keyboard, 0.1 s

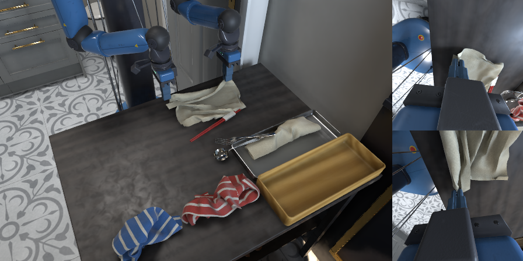R -112 742 807, 4 100 -8, 42 -9 -90, 1. L 116 743 911, 4 100 -7, 42 -8 -90, 3. Base. Camera 790, 0 76 65, 100 1 0

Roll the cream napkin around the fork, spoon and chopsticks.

R> a4 f8 w7 i1 j1 z2 L> a4 f7 w8 i1 j1 z2
